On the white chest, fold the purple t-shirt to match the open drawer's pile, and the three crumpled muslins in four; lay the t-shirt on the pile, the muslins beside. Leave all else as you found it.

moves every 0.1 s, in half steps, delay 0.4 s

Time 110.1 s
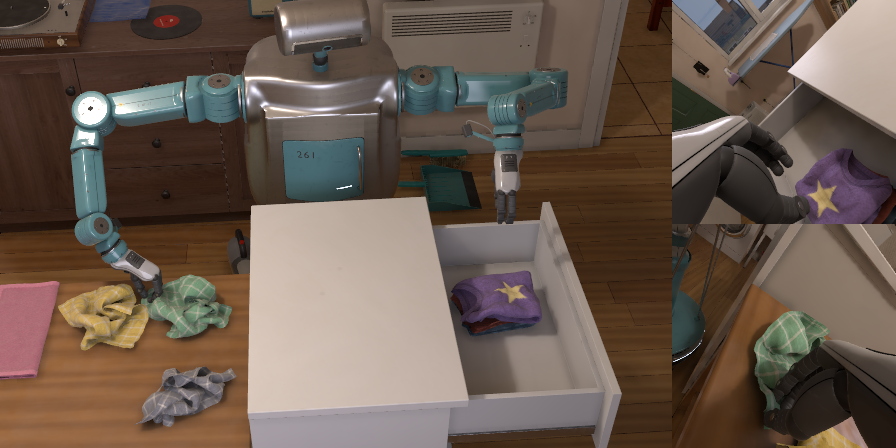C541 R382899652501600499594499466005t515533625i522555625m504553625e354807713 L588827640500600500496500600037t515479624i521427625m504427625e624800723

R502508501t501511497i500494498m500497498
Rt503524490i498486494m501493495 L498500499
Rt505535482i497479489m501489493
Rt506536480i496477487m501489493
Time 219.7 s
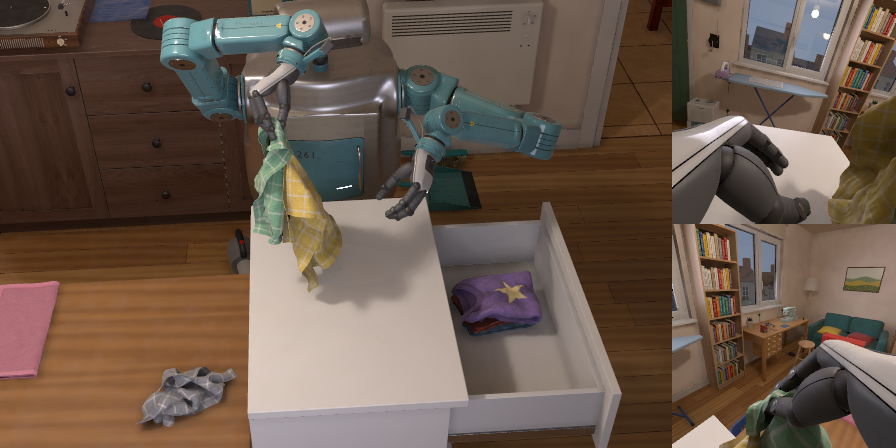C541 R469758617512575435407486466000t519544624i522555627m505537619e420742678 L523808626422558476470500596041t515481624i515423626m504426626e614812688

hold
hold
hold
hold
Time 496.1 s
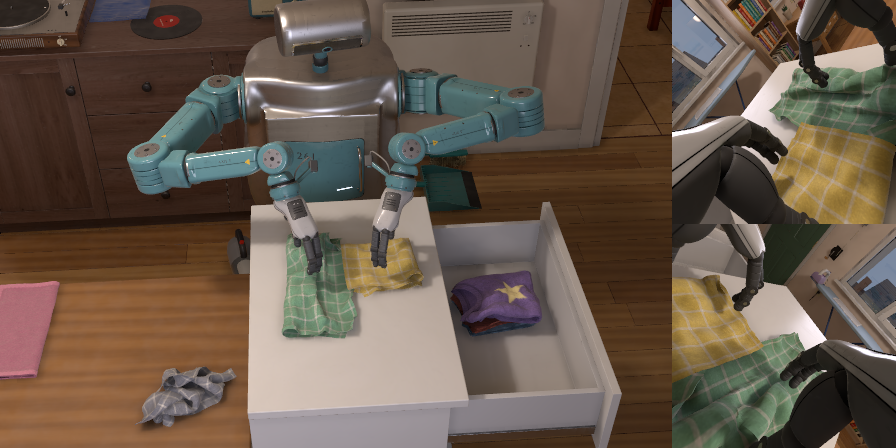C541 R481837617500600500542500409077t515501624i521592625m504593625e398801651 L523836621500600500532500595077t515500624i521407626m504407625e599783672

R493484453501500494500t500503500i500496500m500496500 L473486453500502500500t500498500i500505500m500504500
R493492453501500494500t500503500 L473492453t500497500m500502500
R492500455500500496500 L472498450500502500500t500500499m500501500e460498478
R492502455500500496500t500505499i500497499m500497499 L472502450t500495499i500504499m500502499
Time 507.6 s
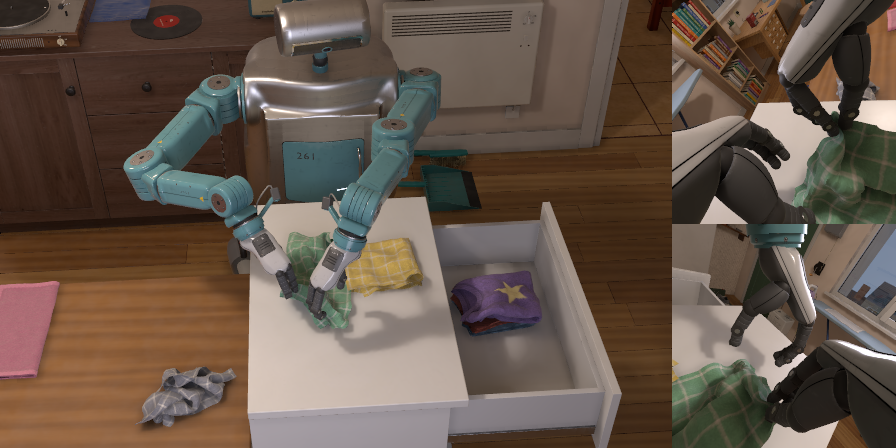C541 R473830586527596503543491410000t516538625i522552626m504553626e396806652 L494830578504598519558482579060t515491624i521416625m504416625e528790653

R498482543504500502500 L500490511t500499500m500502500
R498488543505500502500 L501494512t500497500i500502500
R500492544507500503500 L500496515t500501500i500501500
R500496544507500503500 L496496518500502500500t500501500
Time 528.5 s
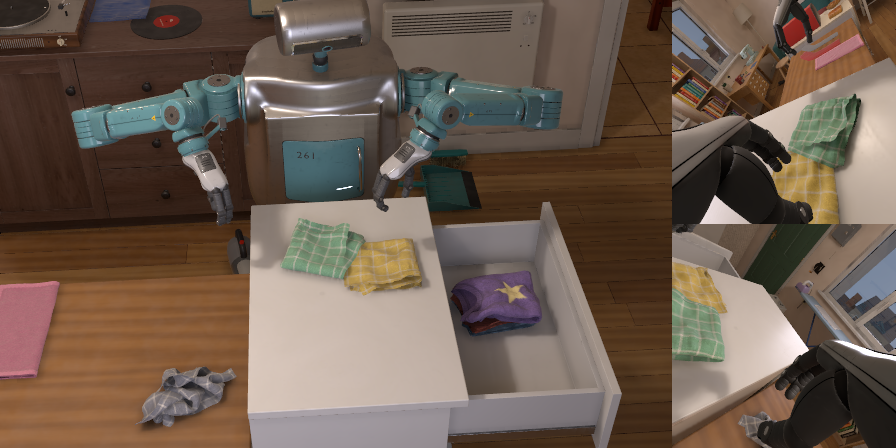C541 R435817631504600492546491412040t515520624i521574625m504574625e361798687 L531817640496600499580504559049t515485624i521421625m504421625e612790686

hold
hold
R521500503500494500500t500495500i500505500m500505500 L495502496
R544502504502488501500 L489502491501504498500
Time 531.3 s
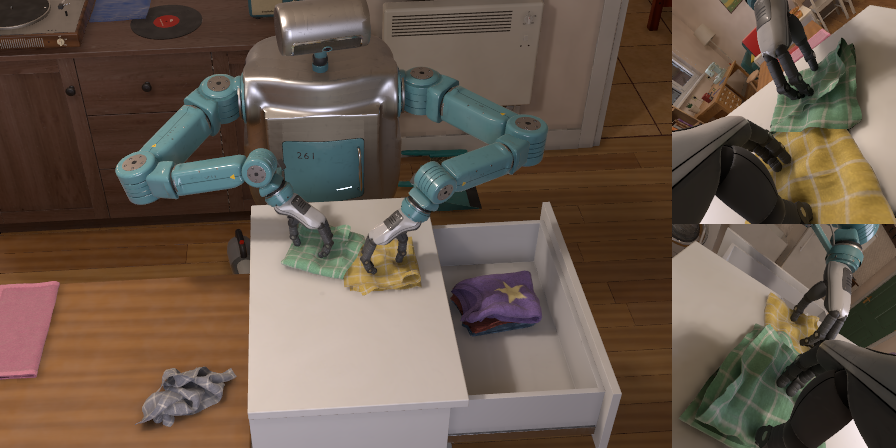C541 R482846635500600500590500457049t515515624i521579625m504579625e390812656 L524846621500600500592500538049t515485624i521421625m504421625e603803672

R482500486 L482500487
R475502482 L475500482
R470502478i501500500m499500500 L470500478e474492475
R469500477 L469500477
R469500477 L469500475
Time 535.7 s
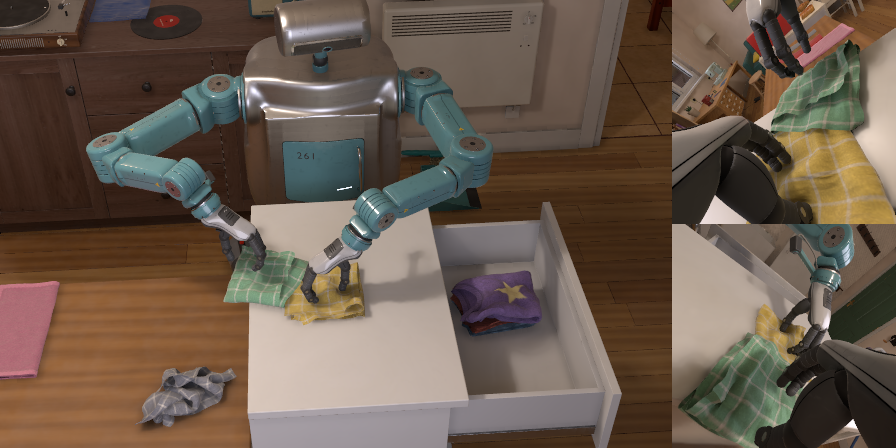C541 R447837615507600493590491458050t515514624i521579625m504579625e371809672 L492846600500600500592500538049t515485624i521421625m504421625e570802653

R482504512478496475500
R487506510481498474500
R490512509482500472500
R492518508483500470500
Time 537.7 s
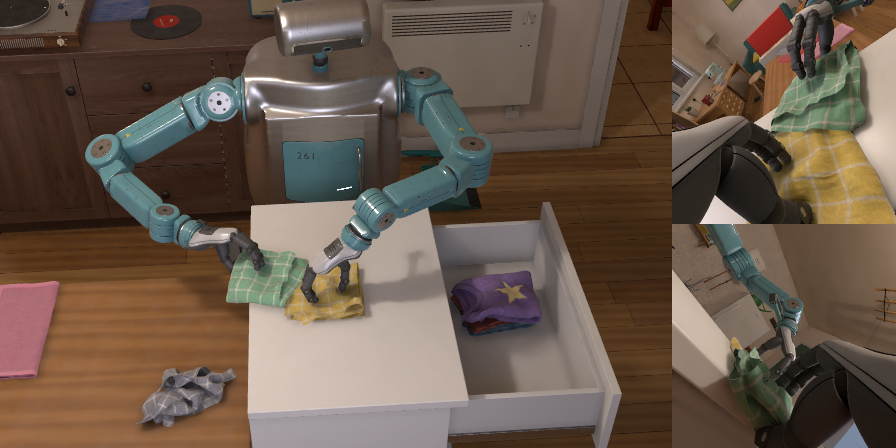C541 R450846617561565454564426480050t515514624i521579625m504579625e361830699 L492846600500600499592500538049t515485624i521421625m504421625e570801653

R500492500
R503486499e501500498
R504484500e501500498
R504482500
R503482499
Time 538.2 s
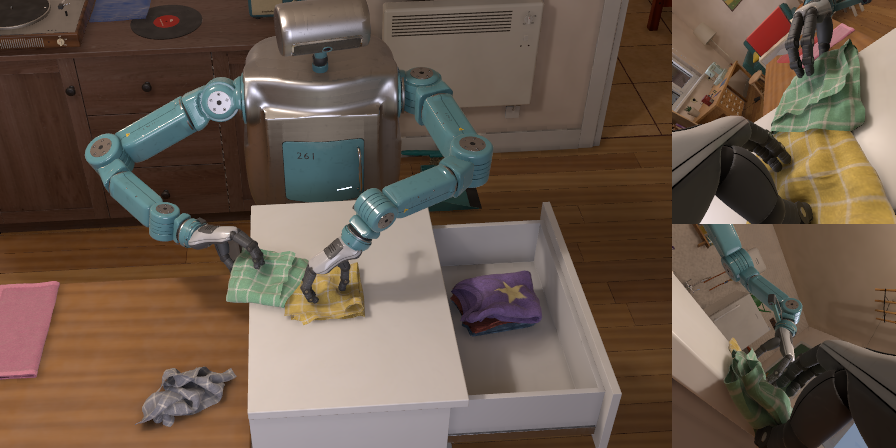C541 R450845617561565454564426480050t515514624i521579625m504579625e361830699 L492846600500600500592500538049t515485624i521421625m504421625e570802653

R503484499
R503488499
hold
hold
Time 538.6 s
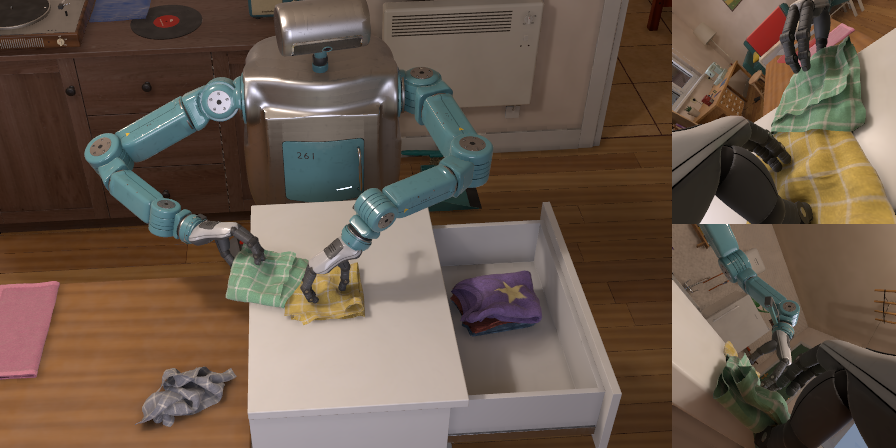C541 R450842617561565454564426480050t515514624i521579625m504579625e361829698 L492846600500600499592500539049t515485624i521421625m504421625e570801653

hold
Rt500505500i500495500m500495500
R500502500
R497504501t500505500i500495500m500495500
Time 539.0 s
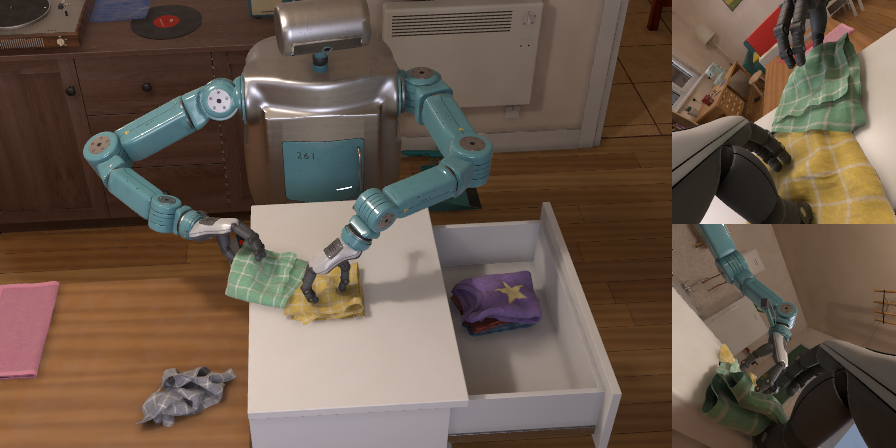C541 R451839617561565453564426480050t515514624i521579625m504579625e361828698 L492846600500600500592500539049t515485624i521421625m504421625e570801653

R497504501t500504500i500495500m500495500
R497504501t500504500i500495500m500495500
R497504501t500504500i500495500m500495500
R497504501t500504500i500495500m500495500
R497504501t500504500i500495500m500495500
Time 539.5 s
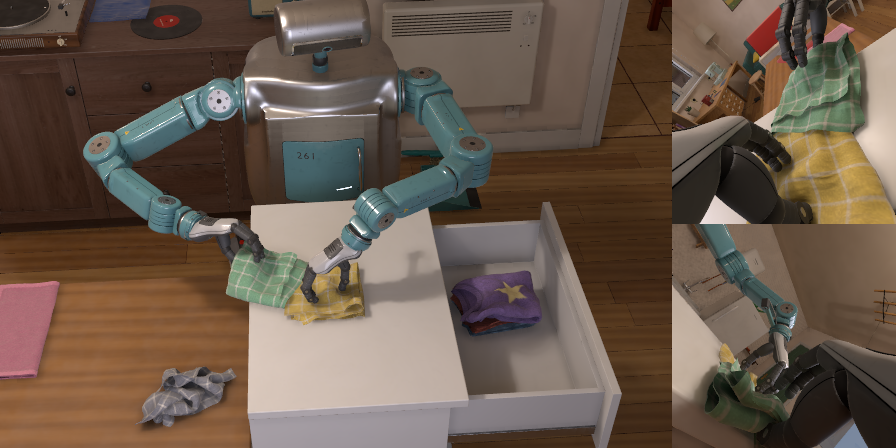C541 R451839617561565454564426480042t515518624i521575625m504575625e361828698 L492846600500600500592500538049t515485624i521421625m504421625e570801653

R497504501t500504500i500495500m500495500
R497504501t500504500i500495500m500495500
R497504501t499504500i500495500m500495500
R497504501t499505500i500495500m500495500
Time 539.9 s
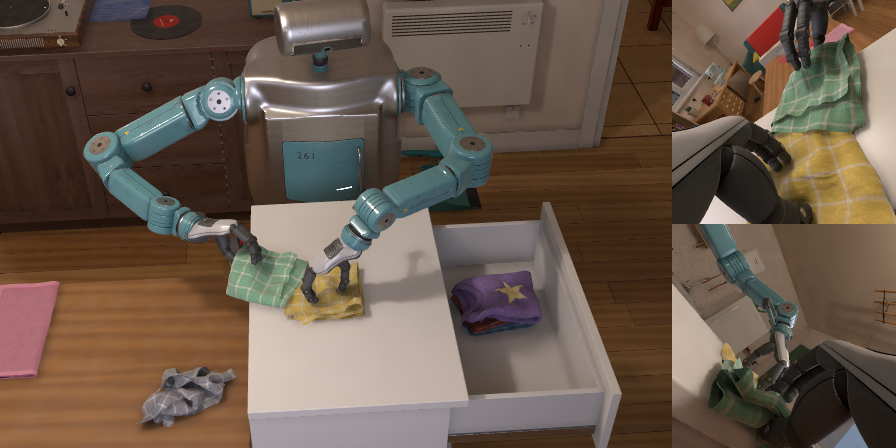C541 R450840617561565454564426480031t516522624i521568625m504568625e361828699 L492846600500600500592500538049t515485624i521421625m504421625e570801653

R496504498t500505500i500495500m500495500
R496504498t500505500i500494500m500495500
R497506501t500505500i500494500m500495500
Rt500505500i500494500m500495500
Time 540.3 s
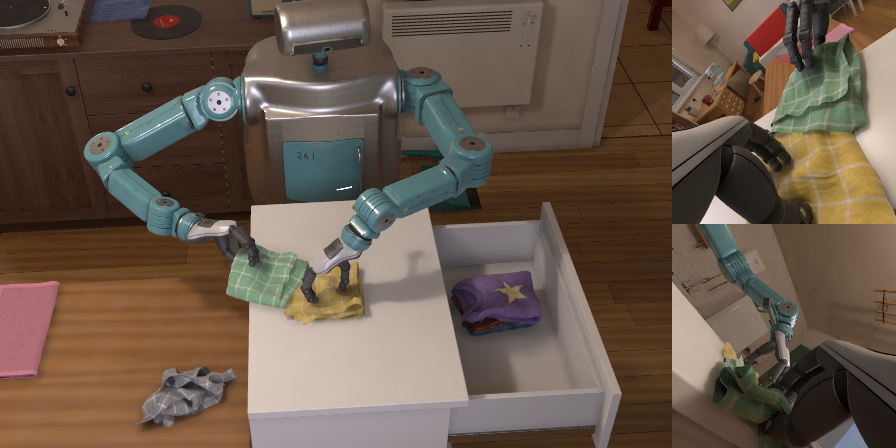C541 R449841618561565454564426480020t515527624i521562626m504562625e361829699 L492846600500600500592500538049t515485624i521421625m504421625e570801653

R497504501t500505500i500494500m500495500
Rt500505500i500494499m500495500
Rt500506500i500494499m500494500
Rt500506500
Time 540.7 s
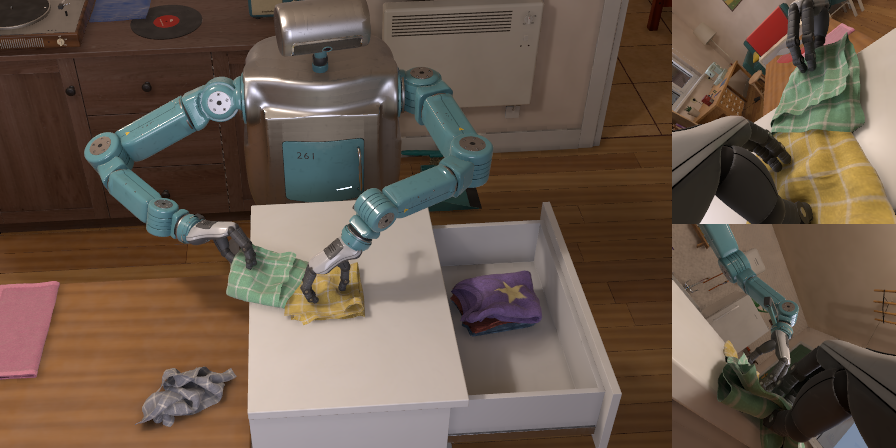C541 R449842618561565454564426480008t515532625i521556626m504556625e361829700 L492846600500600500592500538049t515485624i521421625m504421625e570801653

Rt500505499i499497499m500498499
Rt501510497i499494498m500495498
Rt501514496i499492497m500494497
hold
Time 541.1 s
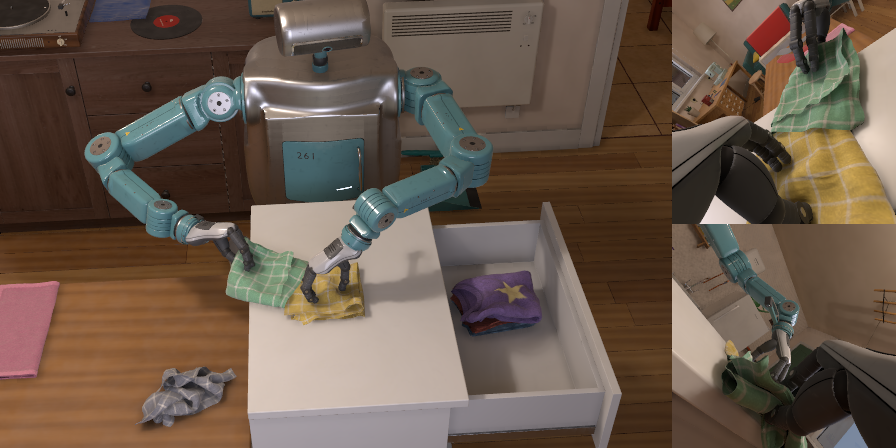C541 R448843618561565454564426480000t515536625i522551626m504551626e361830700 L492846600500600500592500538049t515485624i521421625m504421625e570801653

hold
Ri498492497
hold
hold
R509496500501500503500 L506500501
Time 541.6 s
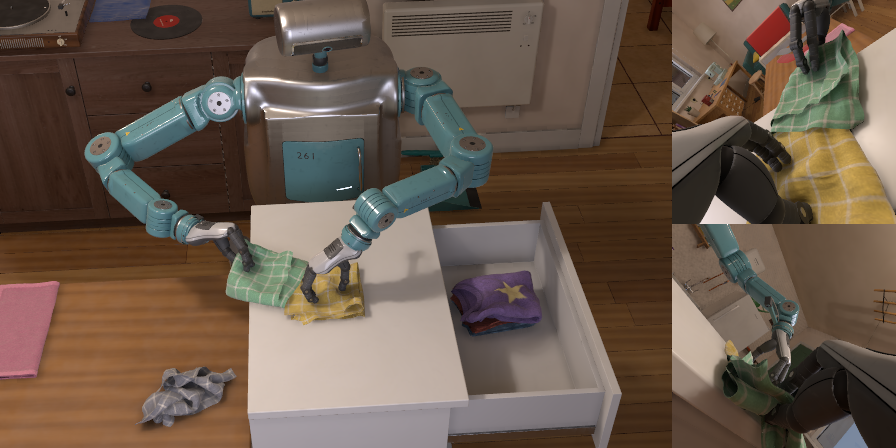C541 R448843618561565454564426480000t514536626i522549625m503549626e361830700 L492846600500600500592500538049t515485624i521421625m504421625e570801653

R518490499502500505500 L513500499
R527482499504500511500 L525500498
R534478498503500512500 L532500497
R539476496503500512500 L537500497
R541478496505500513500 L538500497
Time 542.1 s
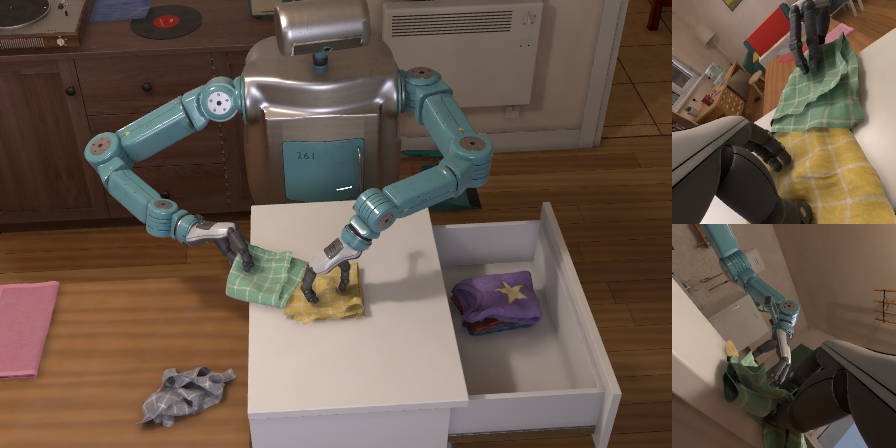C541 R449843618560565454564426480000t514536626i521549625m503549626e361829699 L492846600500600499592500538049t515485624i521421625m504421625e570801653

R541478496505500513500 L539500496
R541482496505500513500 L539500496
R541488496505500513500 L539500496
R542494495504500511500 L539500496
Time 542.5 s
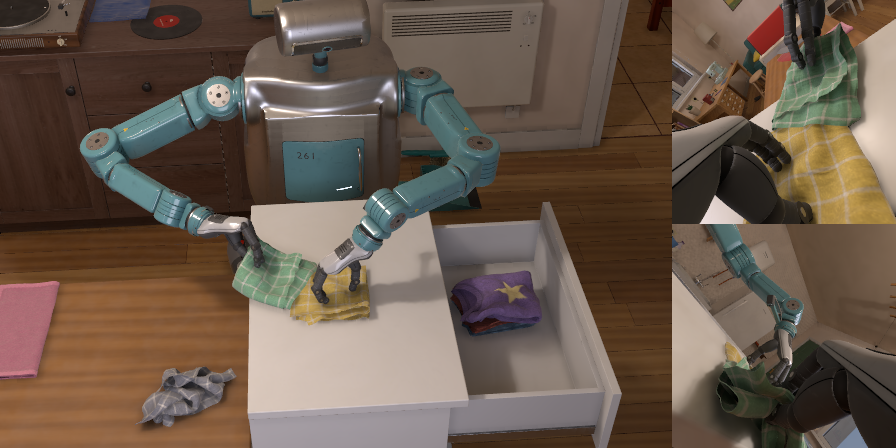C541 R456839617555571455570432478000t514536626i521549625m503549626e361821692 L499846599500600499592500539049t515485624i521421625m504421625e575802654

R542496495501502507500 L539500496
R542498495500502504500 L541500496
R542498495501500503500 L541500496e522496510
R542498495503500503500 L541500496e520496509
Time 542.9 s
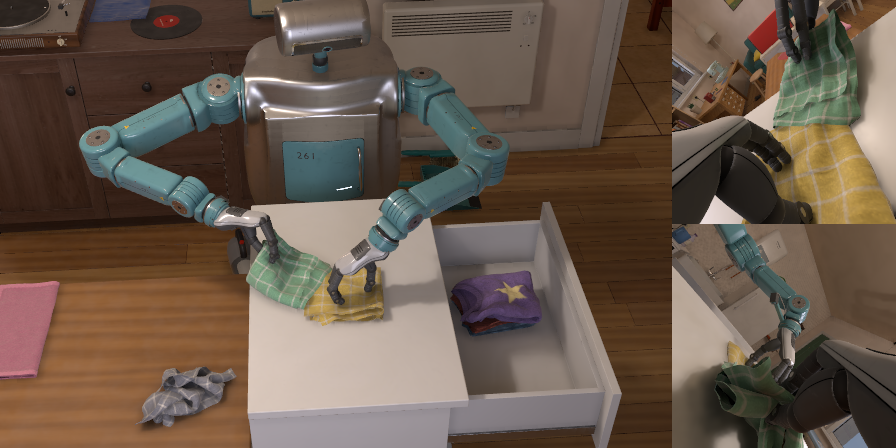C541 R464835616548577458576440476000t514536626i521549625m503549626e364814683 L507846598500600499592500538049t515485624i521421625m504421625e580803656

R544498495502500505500 L542500495e519498511
R543498497500500504500 L544500495
R543498497500500504500 L543500497
R544500495502500505500 L543500497
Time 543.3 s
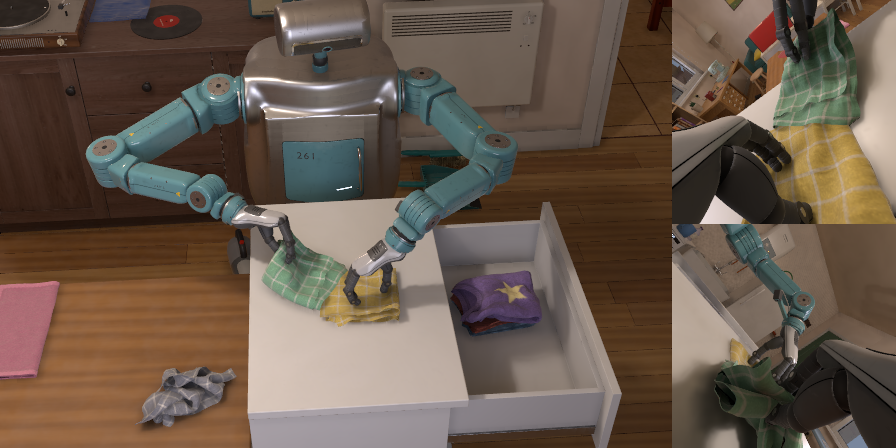C541 R472835616544580458579443475000t514536626i521549625m503549626e369816675 L514846598500600500592500538049t515485624i521421625m504421625e585804658

R544498495 L544500495
R544498495500500504500 L544500495
R544498495500500504500 L544500495
R545500496502500505500 L544500495
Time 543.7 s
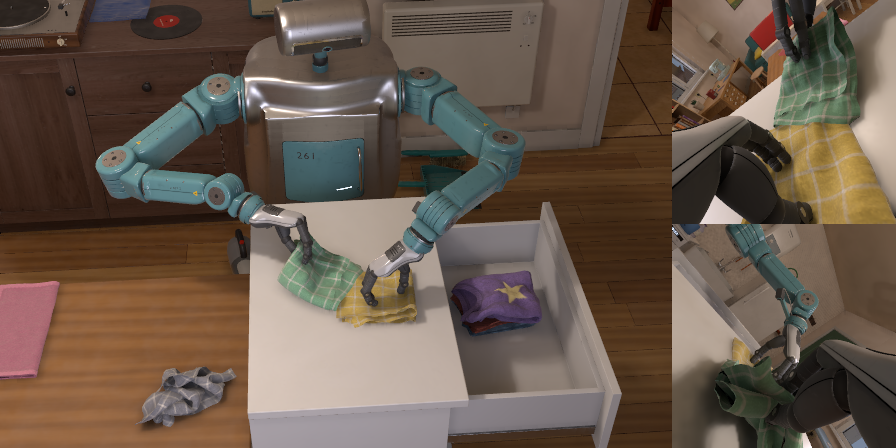C541 R482835615541582460581447474000t514536626i521549625m503549626e376818668 L524846597500600499592500538049t515485624i521421625m504421625e589804661

R545500496 L545500496
R544500495500500504500 L545500496
R537500497500500504500 L537500497
R528500497 L528500497
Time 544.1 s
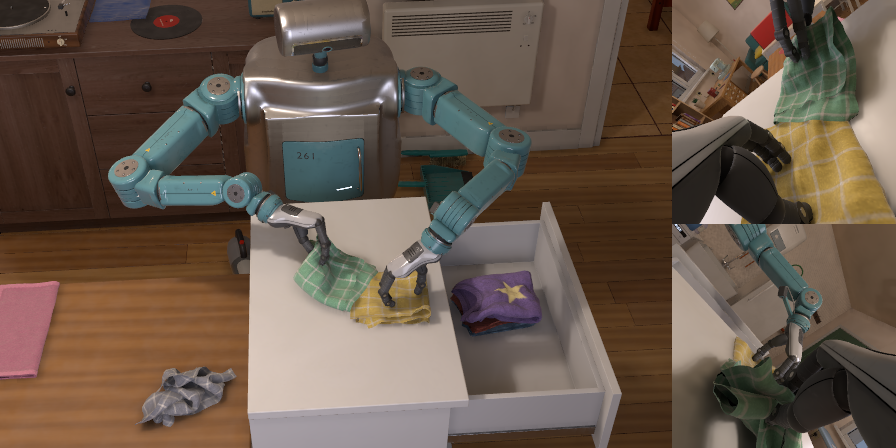C541 R491835613539583460582450474000t514536626i521549625m503549626e385819661 L534846596500600499592500539049t515485624i521421625m504421625e593805663

R514500498 L516500498
hold
R502498501
hold
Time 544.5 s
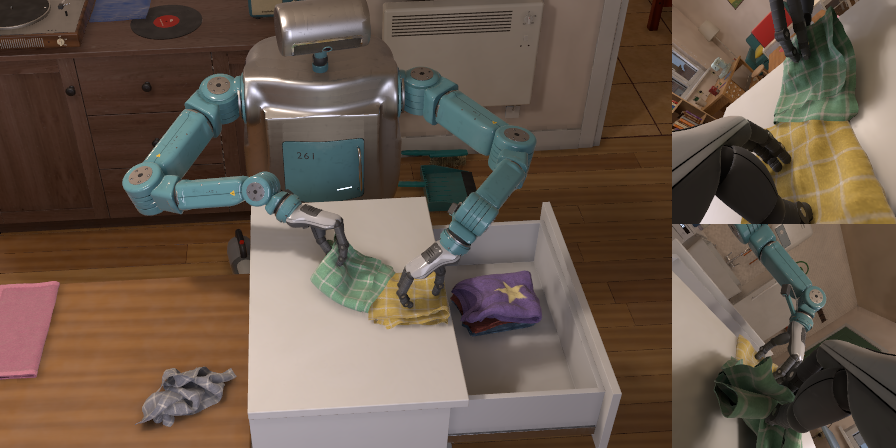C541 R500835613536585461584453474000t514536626i521549625m503549626e393820655 L542846595500600500592500538049t515485624i521421625m504421625e595805665

hold
hold
R506500501 L507500499
R513500499 L515500500
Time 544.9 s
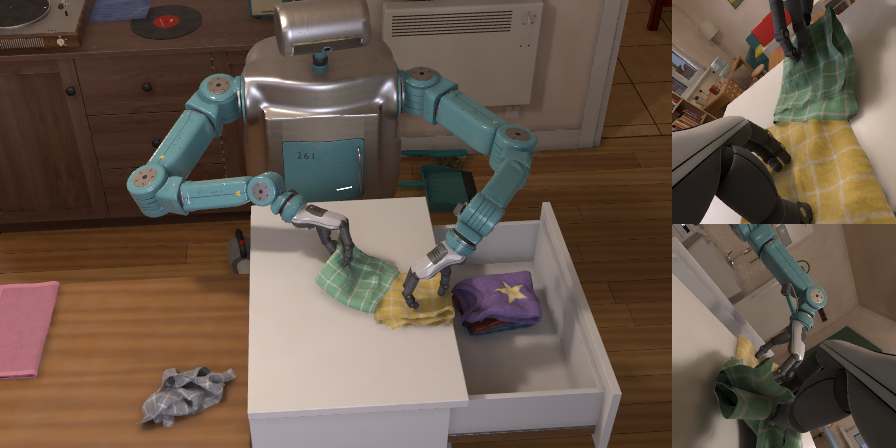C541 R502835612536585461584453474000t514536626i521549625m503549626e395820654 L544846595500600500592500539049t515485624i521421625m504421625e596805666

R520500500502500501500 L520500500e508492506
R519500502e516494489 L519500502
R517500501 L517500501
R515500500 L517500501
R511502500 L511500500
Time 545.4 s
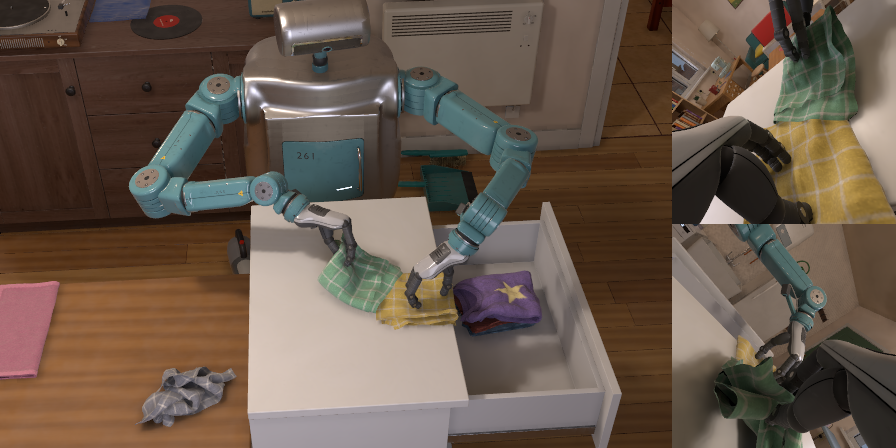C541 R504835612536585461584453473000t514536626i521549625m503549626e397820654 L546846595500600500592500538049t515485624i521421625m504421625e596805666

hold
R500500500 L500500500
hold
hold
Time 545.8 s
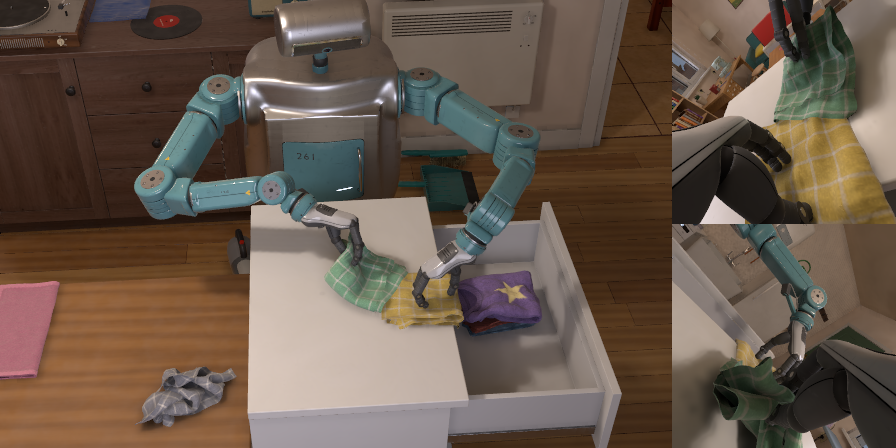C541 R507834613535585462584453473000t514536626i521549625m503549626e400820652 L550846595500600499592500538049t515485624i521421625m504421625e598805667

L502488501
L503474499
L507462499
L509458500
L513470499495504506500
L518486499490506513500
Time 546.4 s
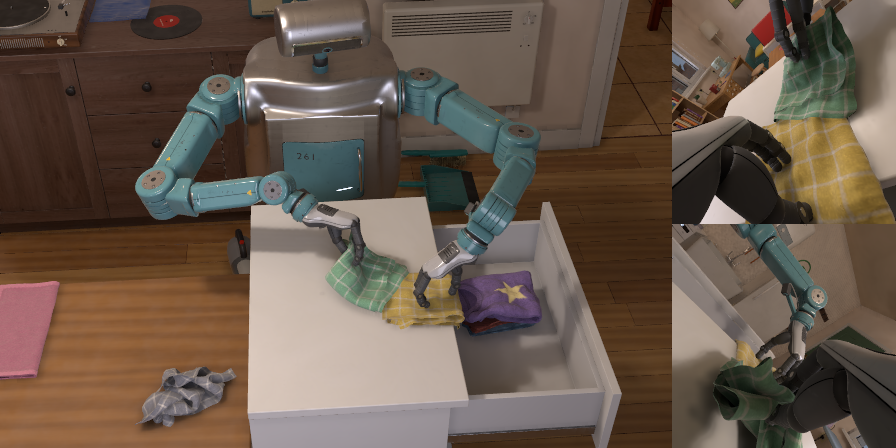C541 R507835613535585462584453473000t514536626i521549625m503549626e400820652 L550845595500600500592500538049t515485624i521421625m504421625e598804667

L526498501484508517500
L530500500480510520500
L533500499479510522500
L533500499479510522500
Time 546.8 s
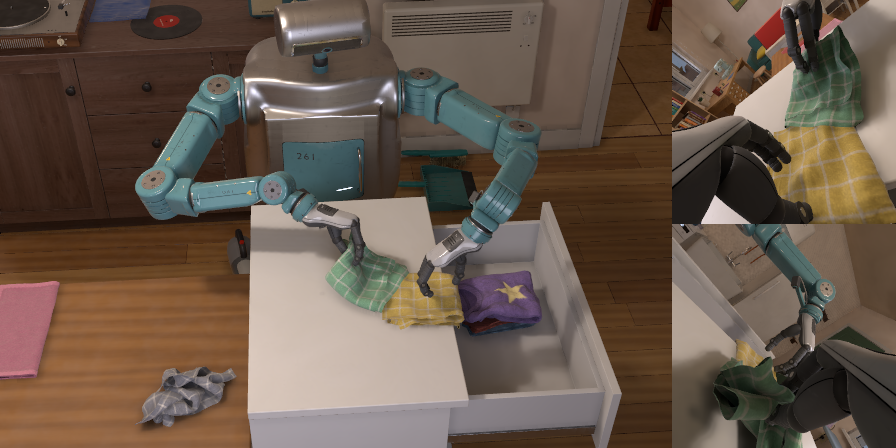C541 R507834613536585462584453473000t514536626i521549625m503549626e400820652 L552837595499600498593502537049t515485624i521421625m504421625e598802668

L531502499479510522500
L527502499481510522500
L520504500480510524500
L514506502480508524500
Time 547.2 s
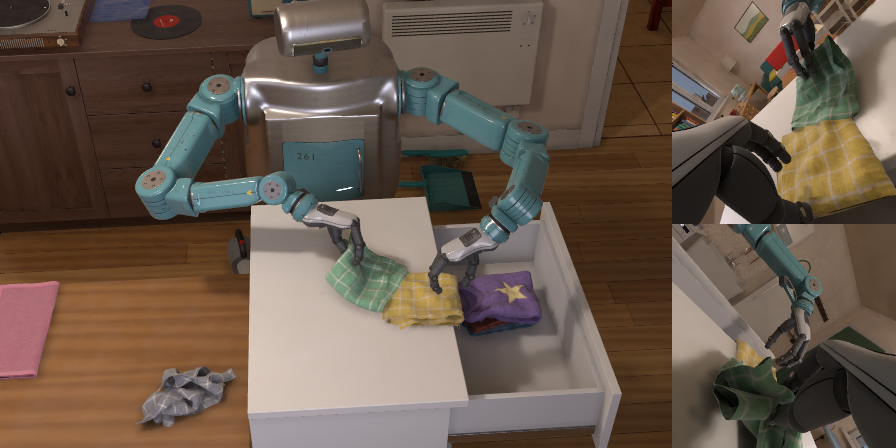C541 R507835613536585462584453473000t514536626i521549625m503549626e400820652 L557837594484598486593519530049t515485624i521421625m504421625e604807673

L512512503484506526500
L508516506486504527500e505528513
L506524505485504528500
L508528506485504528500
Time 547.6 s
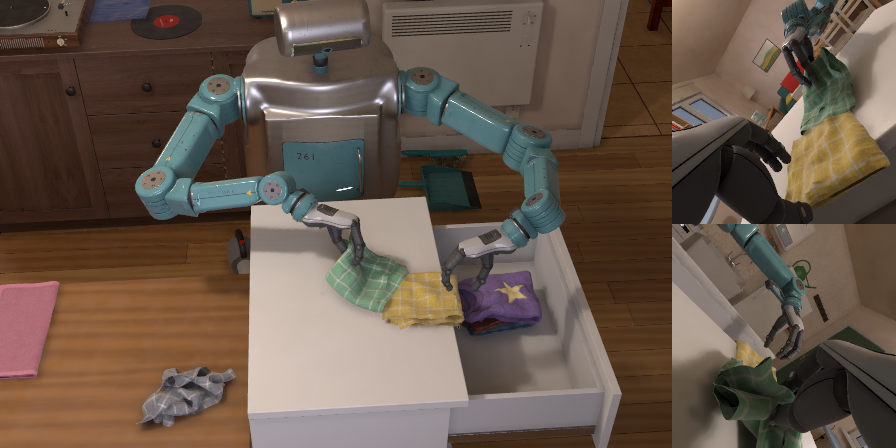C541 R507835613536585462584453473000t514536626i521549625m503549626e400820652 L562837593467591474590538519049t515485624i521421625m504421625e606812677

L506534505485502528500e488554508
L503534503487502525500e482556505
L492540503491502516500e480548500
L480540500e481538498
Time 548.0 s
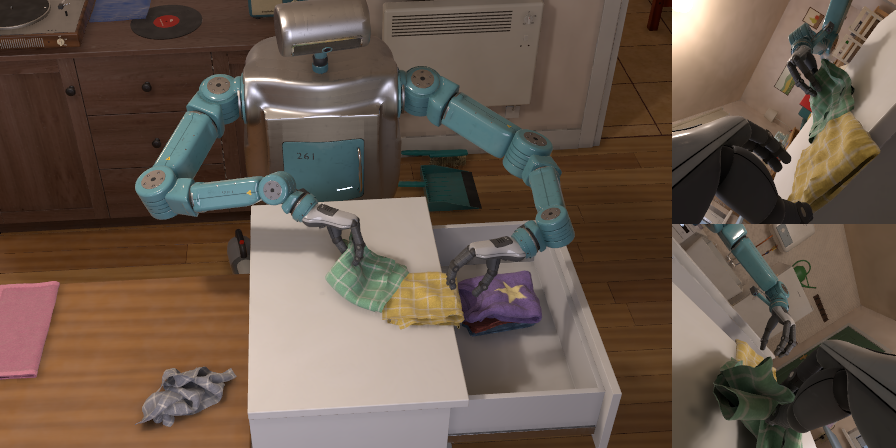C541 R507834613536585462584453473000t514536626i521549625m503549626e400819652 L564839594449579465582557510049t515485624i521421625m504421625e607819680

L466526498e485530500
L460508497
L466490498
L478476499
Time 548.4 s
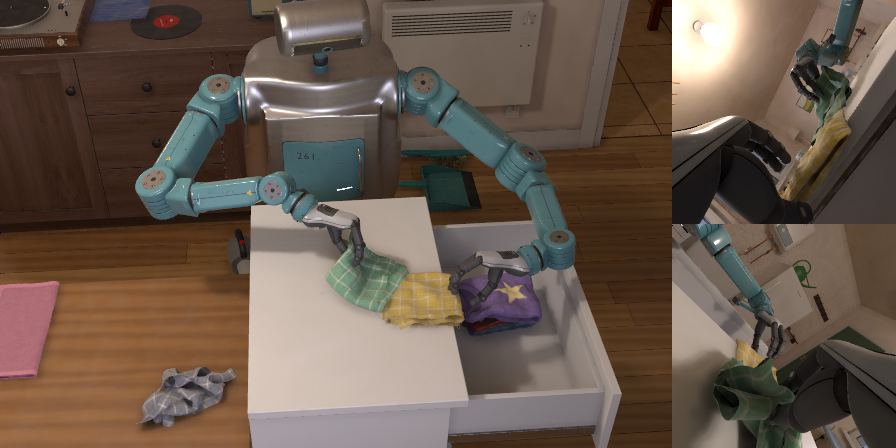C541 R507835613535585462584453473000t514536626i521549625m503549626e400820652 L564846595436566460571571503049t515485624i521421625m504421625e604830681

L487462501
L491456500
L491462500
L494474499
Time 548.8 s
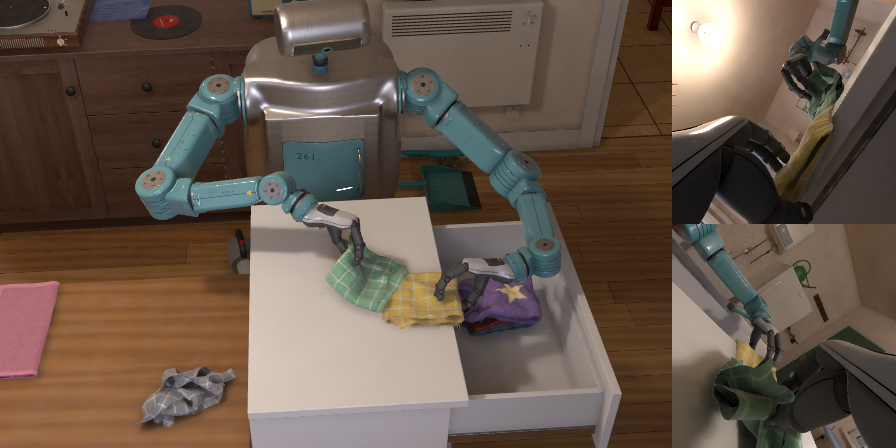C541 R507835613535585462584453473000t514536626i521549625m503549626e400820652 L556849594436565459571571503049t515485624i521421625m504421625e602834681

L496486498
hold
hold
hold
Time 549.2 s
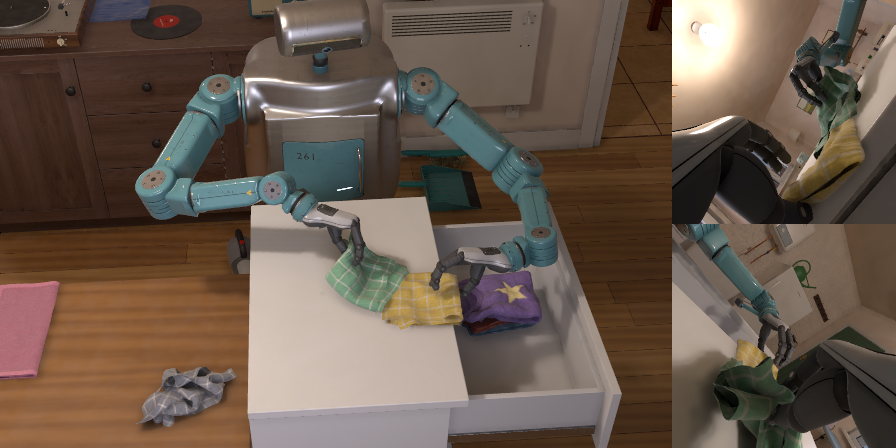C541 R507835613536585462584453473000t514536626i521549625m503549626e400820652 L554842594436566459571571503049t515485624i521421625m504421625e603832681

L500502500t500494500i500505500m500505500
hold
L502504501i500505500m500505500
L504504502t500496500i500505500m500505500
L504504500t500496500i500505500m500505500
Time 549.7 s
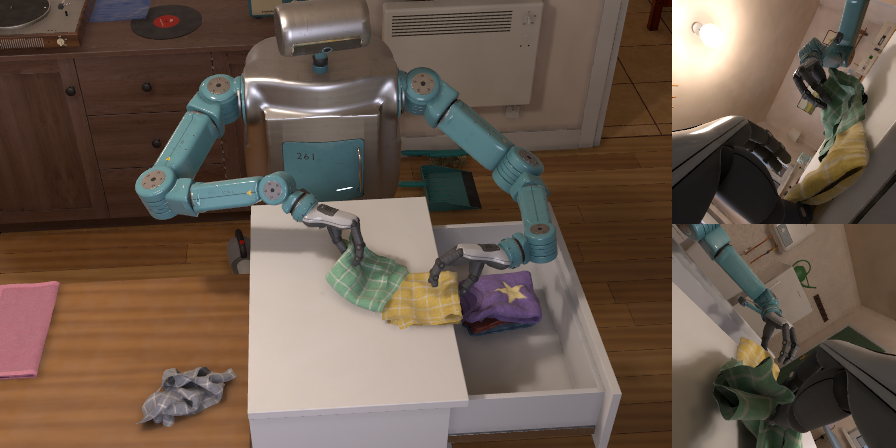C541 R507835613536585462584453473000t514536626i521549625m503549626e400820652 L554839594436565459571571503049t515485624i521421625m504421625e604831681

L504504500t500496500i500505500m500505500
L502504501t500496500i500505500m500505500
L502504501t500496500i500505500m500505500
L503504499t500496500i500505500m500505500
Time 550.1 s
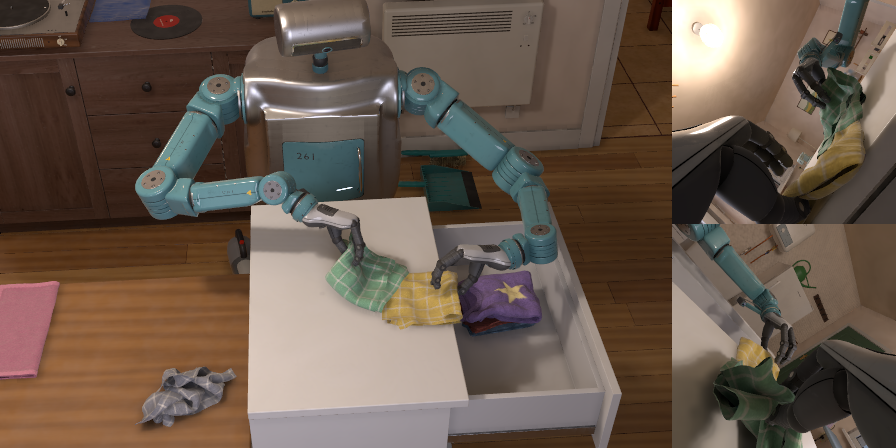C541 R507835613536585462584453473000t514536626i521549625m503549626e400820652 L554840594436565459571571503036t515479624i521428625m504428625e604831681

L503504499t500495500i500505500m500505500
L502504501t500495500i500505500m500505500
L504504502t500495500i500505500m500505500
L504504500t500495500i500505500m500505500
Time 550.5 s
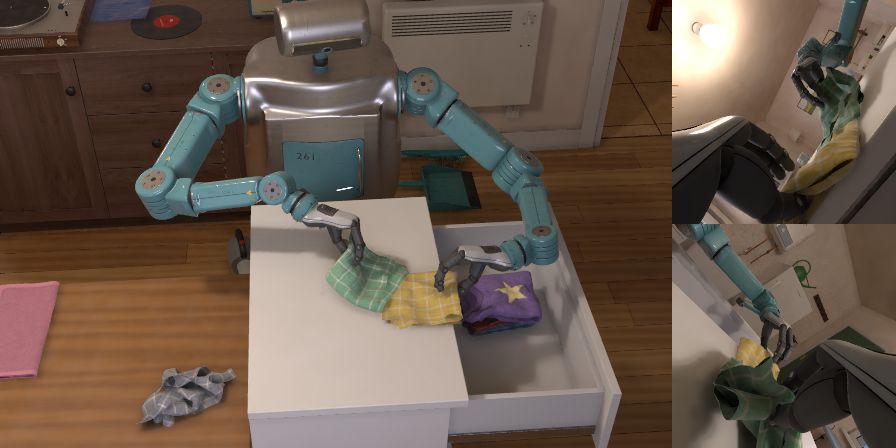C541 R507835613536585462584453473000t514536626i521549625m503549626e400820652 L555841594436565459571571503025t515475624i521434625m504434625e603832681

L504504500t500495500i500505500m500505500
L502504501t500495500i500505500m500505500
L502504501t500495500i500505500m500505500
L503504499t500495500i500506500m500505500
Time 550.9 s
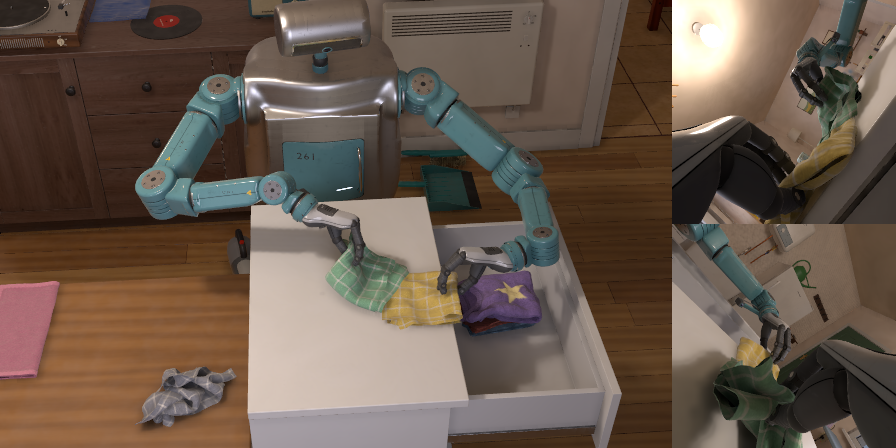C541 R507835613536585462584453473000t514536626i521549625m503549626e400820652 L555842594436565459571571503014t515469625i521440625m504440625e603832681

Lt500495500i500506500m500506500
Lt500494500i500506499m500506500
Lt500493499i500506498m500506499
Lt500494498m500503498
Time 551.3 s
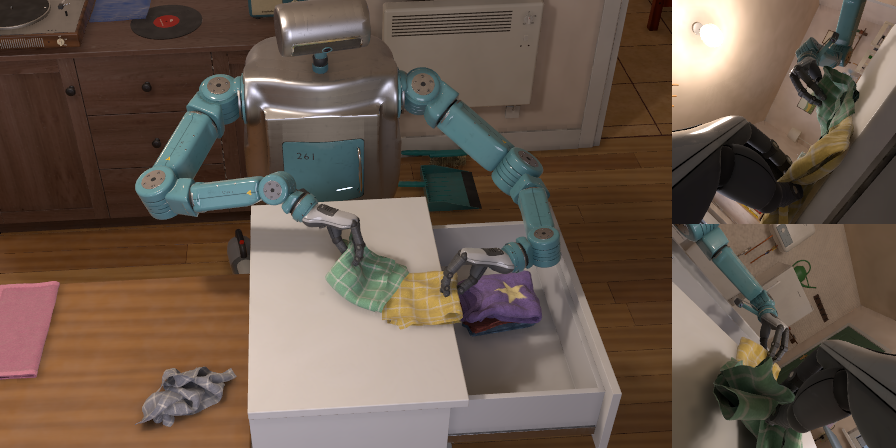C541 R507835613536585462584453473000t514536626i521549625m503549626e400820652 L556843594436565459571571503002t515463625i521446626m504446626e603832681

Lt500489496i499508497m500504497
Lt501487496i498510497
hold
hold
hold
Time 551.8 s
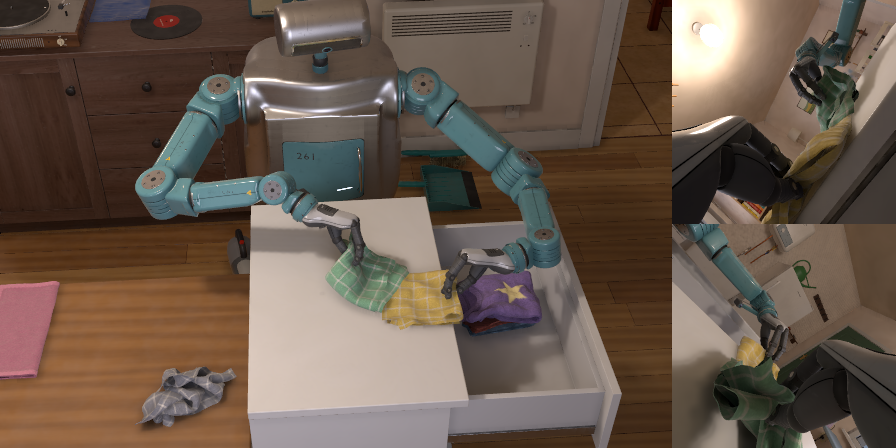C541 R507835613536585462584453473000t514536626i521549625m503549626e400820652 L556843594436565459571571503000t515463626i522448626m504450627e603832681

hold
L499492502
R501498498499500497500 L499480506
R502494496499498497500 L499468508500498500500
R502492495499498497500 L497460507
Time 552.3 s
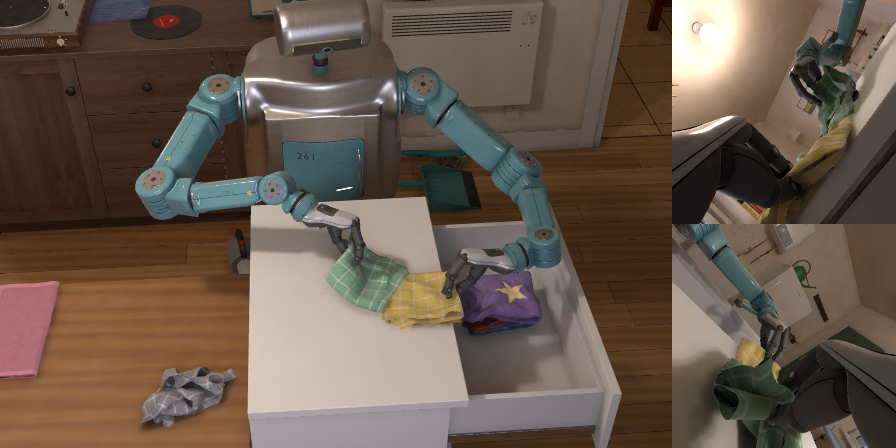C541 R507835613536585462584453473000t514536626i521549625m503549626e400820652 L556843594436565459571571503000t515463626i521450626m504451625e603832681

R502488495499498497500 L496456505501498498500e515478507
R501486492498498495500 L495456502501496498500e514476504
R499480487499496497500 L494454499500496496500
R498474484500496500500 L491452496501496494500
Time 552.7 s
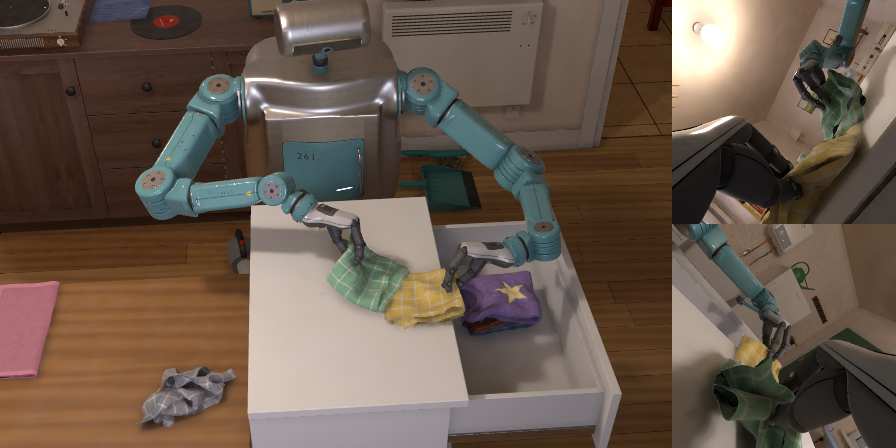C541 R508834612537585462584452474000t514536626i521549625m503549626e400820652 L556838595437566459571571503000t515463626i521449626m504451625e605831682

R499466482500494500500 L488452492501496492500
R500464480 L484452491501494492500
R499464478500496500500 L484454491500494491500
R498466475500496500500 L485458489500496491500
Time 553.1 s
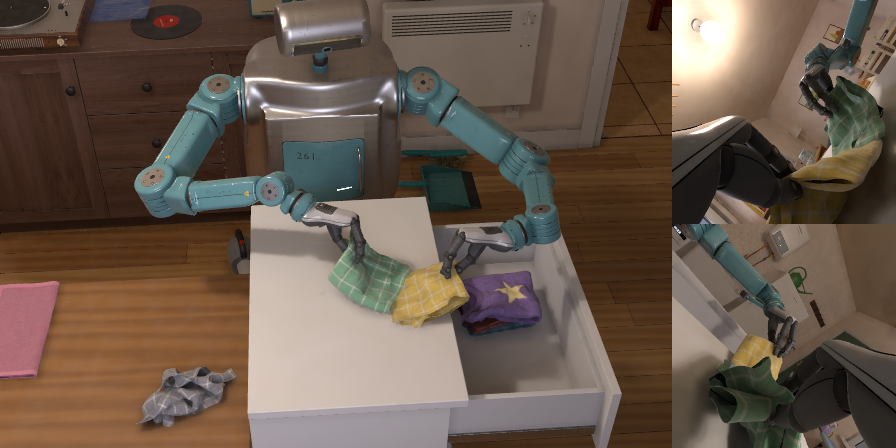C541 R508831610539584462583450476000t514536626i521549625m503549626e400818651 L555830596439567458572569505000t515463626i521449626m504451625e607827683

R499470473500494500500 L484468486501496494500
R497476472500494500500 L483474484501496494500
R496480470499496502500 L485478480501494492500
R491484465500496504500 L484480477501494492500
